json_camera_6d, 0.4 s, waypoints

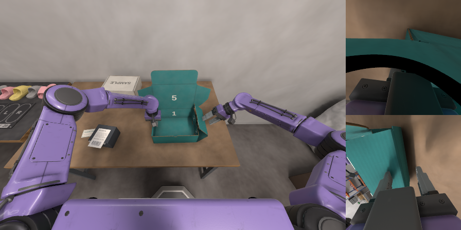R 212 32 703, -65 48 59, 76 38 53, 58. L -119 63 774, 0 61 79, 100 -3 2, 14. Base. Head 0 53. Camera 673, 0 -61 -79
{"right": {"position": [0.212, 0.032, 0.703], "rotation": [-0.029, -0.793, 0.609, 0.758, 0.380, 0.531], "gripper": 0.058}, "left": {"position": [-0.119, 0.063, 0.774], "rotation": [-0.034, -0.794, 0.607, 0.999, -0.026, 0.022], "gripper": 0.014}, "base": [0.000, 0.000, 0.000], "head": [-0.001, 0.921]}

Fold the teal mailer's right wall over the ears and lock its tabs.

{"right": {"position": [0.150, 0.027, 0.697], "rotation": [-0.032, -0.791, 0.611, 0.724, 0.403, 0.560], "gripper": 0.049}, "left": {"position": [-0.119, 0.069, 0.785], "rotation": [-0.035, -0.793, 0.609, 0.999, -0.026, 0.024], "gripper": 0.011}, "base": [0.000, 0.000, 0.000], "head": [-0.001, 0.921]}
